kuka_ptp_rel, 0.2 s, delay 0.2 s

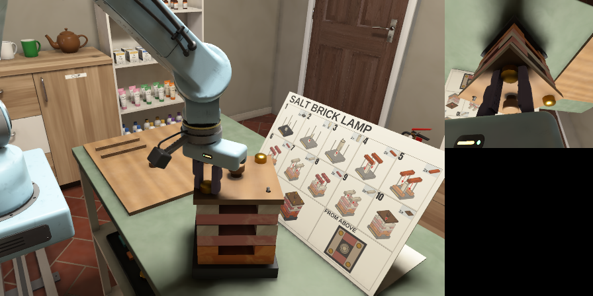R joints 74 32 42 117 -44 50 -53, 384 -295 208, -1 0 -100, -45 89 1, 24. Torso joints 575. Base. Camera 118 -741 544, 51 73 -46, 83 -56 2

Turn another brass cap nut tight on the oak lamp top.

PTP_REL {A1 -4.94, A2 -0.86, A3 -6.37, A4 -0.96, A5 5.29, A6 -1.05, A7 20.31}
GRIP(0.0)
